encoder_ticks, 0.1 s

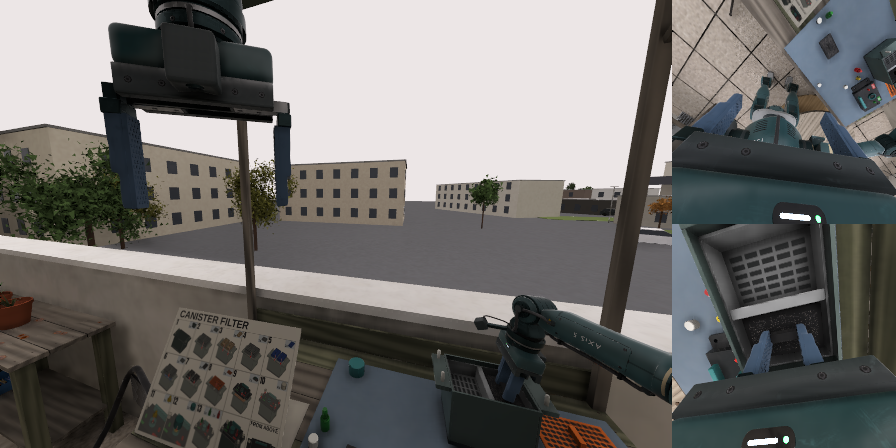R joints 63 74 -62 67 -88 84 -64, 460 -557 143, 10 14 -98, 82 -57 0, 35. L joints 165 -3 -134 56 -10 111 -138, 352 21 607, 0 0 -100, 0 -100 0, 110. Torso joints 479. Base. Camera 118 -27 608, 95 -29 -14, -29 -96 0
2762,2892,1344,2815,1042,3007,1315,35,3922,2015,520,2683,1939,3311,473,110,479,0,0,2048

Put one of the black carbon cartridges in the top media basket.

2761,2892,1344,2815,1043,3006,1315,46,3921,2015,520,2682,1939,3311,473,110,479,0,0,2048
